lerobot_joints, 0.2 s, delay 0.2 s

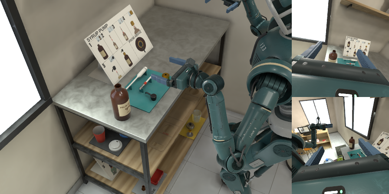R joints 37 44 7 128 -70 68 -18, 375 -156 425, 31 95 -7, 95 -31 11, 110. L joints 13 47 33 140 -122 70 17, 432 341 400, 98 -19 -7, -19 -98 1, 110. Torso joints 419. Base. Camera 36 1187 1140, 36 -63 -69, -89 -44 -7
{"right_j1.pos": 36.7, "right_j2.pos": 43.6, "right_j3.pos": 7.3, "right_j4.pos": 127.8, "right_j5.pos": -70.1, "right_j6.pos": 68.4, "right_j7.pos": -18.1, "right_grip.pos": 100, "left_j1.pos": 13.0, "left_j2.pos": 47.3, "left_j3.pos": 33.2, "left_j4.pos": 140.1, "left_j5.pos": -121.9, "left_j6.pos": 70.4, "left_j7.pos": 16.7, "left_grip.pos": 100, "t1.pos": 419.1, "forward.pos": 0.0, "left.pos": 0.0, "turn_left.pos": 0.0}

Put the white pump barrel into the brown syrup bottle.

{"right_j1.pos": 36.9, "right_j2.pos": 43.6, "right_j3.pos": 7.1, "right_j4.pos": 127.9, "right_j5.pos": -70.2, "right_j6.pos": 68.4, "right_j7.pos": -18.0, "right_grip.pos": 100, "left_j1.pos": 12.9, "left_j2.pos": 47.2, "left_j3.pos": 33.4, "left_j4.pos": 140.0, "left_j5.pos": -121.7, "left_j6.pos": 70.3, "left_j7.pos": 16.4, "left_grip.pos": 100, "t1.pos": 419.1, "forward.pos": 83.3, "left.pos": 53.8, "turn_left.pos": 11.6}
